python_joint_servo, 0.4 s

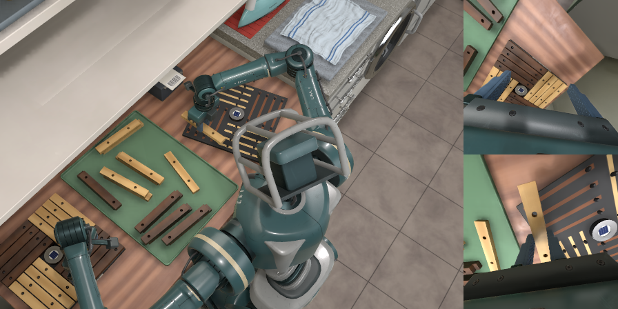R joints 103 38 -110 100 -81 77 54, 469 -161 926, 0 1 -100, 9 -100 -1, 25. L joints 7 88 18 115 -81 114 -121, 321 432 1058, 0 0 -100, -53 85 0, 110. Torso joints 370. Base. Camera -206 563 2399, 31 -41 -86, -73 -68 6
right.servo_j([1.803, 0.659, -1.914, 1.739, -1.419, 1.340, 0.945])
right.gripper.move(0.025)
left.servo_j([0.131, 1.531, 0.314, 2.015, -1.408, 1.990, -2.105])
left.gripper.move(0.110)
torso.move(0.370)
base.move(0.000, 0.000, 0.000)

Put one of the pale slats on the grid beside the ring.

right.servo_j([1.810, 0.835, -1.945, 1.639, -1.424, 1.362, 0.496])
right.gripper.move(0.000)
left.servo_j([0.130, 1.529, 0.313, 2.016, -1.410, 1.990, -2.105])
torso.move(0.371)
